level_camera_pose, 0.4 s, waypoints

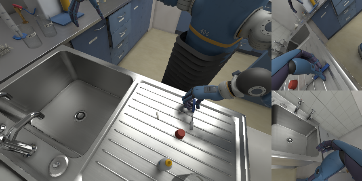R -218 300 659, 0 100 0, -83 0 -55, 116, tips 15 -27 139, 23 111 142, 6 111 142, -11 112 137. L 296 478 281, 6 100 -3, 94 -6 -34, 22, tips 14 -22 144, 23 -60 141, 6 -60 141, -10 -61 137. Camera 748, 4 80 59, 100 -5 0
R446575415500600500417500445116t500500500i500500500m500500500r500500500 L574619320506600497594494466022t500500500i500500500m500500500r500500500

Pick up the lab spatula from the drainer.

L574620320506600497594493465010t500492500i500504501m500508501r500509500
